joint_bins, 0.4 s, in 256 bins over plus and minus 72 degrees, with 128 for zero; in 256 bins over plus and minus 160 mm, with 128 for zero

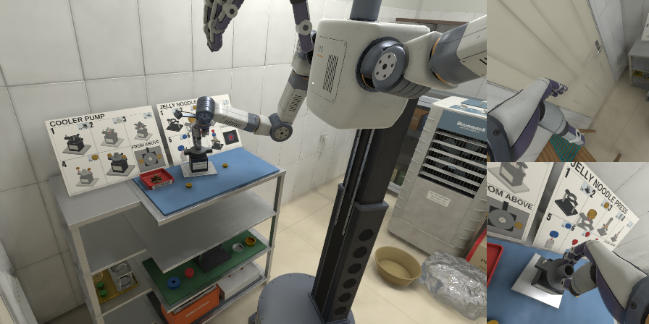R joints 7 13 0 102 -25 -104 77, 463 -393 146, 0 0 -100, 8 -100 0, 24, tips 14 27 124, 24 65 125, 6 66 125, -10 43 56, -22 42 51. L joints 11 115 19 108 109 -75 25, 442 400 646, 0 0 -100, -100 0 0, 96, tips 15 12 123, 21 -106 124, 4 -106 125, -13 -107 122, -28 -104 102. Torso joints 901. Camera 548 763 676, -22 -86 -47, -97 22 6

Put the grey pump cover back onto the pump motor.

128 128 128 128 128 128 128 97 129 122 128 128 134 128 128 134 128 128 128 131 129 126 130 128 128 128 128 128 128 128 255 128 128 128 128 128 128 128 128 128 128 128 128 128 128 128 128
